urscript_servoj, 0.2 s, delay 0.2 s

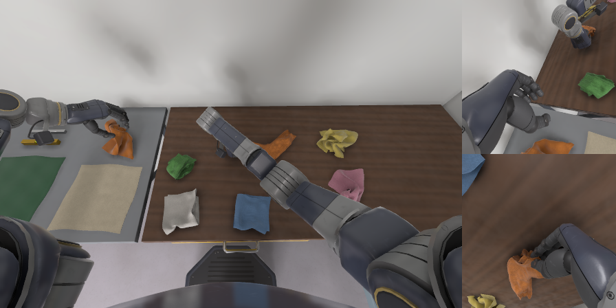R joints -23 51 -29 35 -4 -100 -57, 519 -82 837, 10 -92 -38, -4 38 -93, 0, tips 14 38 124, 22 51 126, 4 50 126, -12 46 122, -28 49 109. L joints 81 71 -81 79 113 -67 -63, 496 365 1000, 15 -19 -97, -61 76 -24, 36, tips 15 -21 124, 21 -72 125, 4 -72 125, -12 -72 122, -28 -74 109. Torso joints 623. Base. Head 0 57. Camera 103 2 1471, 54 0 -84, 0 -100 0
servoj([-0.4081, 0.8862, -0.4980, 0.6156, -0.0702, -1.7371, -1.0003]) # right
rq_move(255) # right
set_thumb([0.014, 0.038, 0.124]) # right
set_index([0.022, 0.051, 0.126]) # right
set_middle([0.004, 0.050, 0.126]) # right
set_ring([-0.012, 0.046, 0.122]) # right
set_little([-0.028, 0.049, 0.109]) # right
servoj([1.4129, 1.2401, -1.4102, 1.3799, 1.9769, -1.1746, -1.0950]) # left
rq_move(160) # left
set_thumb([0.015, -0.021, 0.124]) # left
set_index([0.021, -0.072, 0.125]) # left
set_middle([0.004, -0.072, 0.125]) # left
set_ring([-0.012, -0.072, 0.122]) # left
set_little([-0.028, -0.074, 0.109]) # left
set_torso([0.623])
set_base([0.000, 0.000, 0.0000])
set_head([-0.0009, 1.0012])

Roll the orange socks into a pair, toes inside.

servoj([-0.4069, 0.8819, -0.4757, 0.6357, -0.0431, -1.7243, -1.0064]) # right
set_thumb([0.021, 0.078, 0.102]) # right
set_index([0.018, 0.026, 0.112]) # right
set_middle([0.005, 0.038, 0.119]) # right
rq_move(161) # left
set_index([0.021, -0.071, 0.125]) # left
set_ring([-0.012, -0.073, 0.122]) # left
set_little([-0.027, -0.074, 0.109]) # left
